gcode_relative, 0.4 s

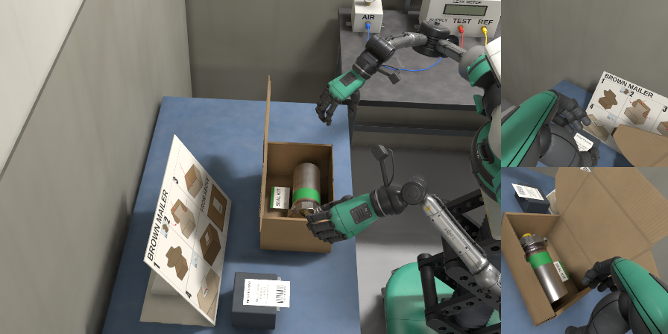R 480 -155 247, 6 4 -100, 85 53 7, 64, tips 15 8 124, 21 85 125, 4 88 125, -12 91 121, -28 94 107. L 549 301 358, 54 -49 -68, -69 -73 -2, 33, tips 15 -23 124, 21 -71 126, 4 -71 126, -12 -72 122, -27 -74 109. Base. Camera 641 1222 1433, 5 -70 -71, -100 -7 1

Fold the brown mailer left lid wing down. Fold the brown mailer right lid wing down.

T1 G91 G1 X57.8 Y-35.3 Z28.5 A9.6 B3.8 C-9.3 S35.4
T1 M100 (thumb) 0.2 9.1 0.0
T1 M100 (index) 0.0 -7.1 0.0
T1 M100 (middle) 0.0 -11.3 0.0
T1 M100 (ring) 0.0 -11.6 0.0
T1 M100 (little) 0.6 -16.2 1.3
T2 G91 G1 X47.7 Y-12.7 Z-10.7 A2.3 B1.7 C-14.6 S32.8
